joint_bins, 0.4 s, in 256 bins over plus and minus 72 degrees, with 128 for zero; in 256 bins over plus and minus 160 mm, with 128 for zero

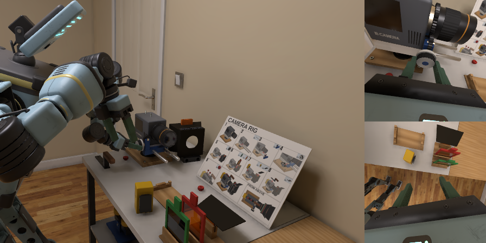R joints 117 73 -66 130 -84 102 16, 386 -328 1170, 34 0 -94, 62 -76 22, 70. L joints 120 6 -131 123 -144 103 146, 473 103 971, 87 28 -41, 31 -95 0, 43. Torso joints 470. Base. Camera 332 -1152 1474, 25 92 -29, 97 -25 6

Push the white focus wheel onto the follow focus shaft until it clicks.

128 127 128 127 128 128 128 161 129 130 127 125 126 123 125 77 128 128 128 128
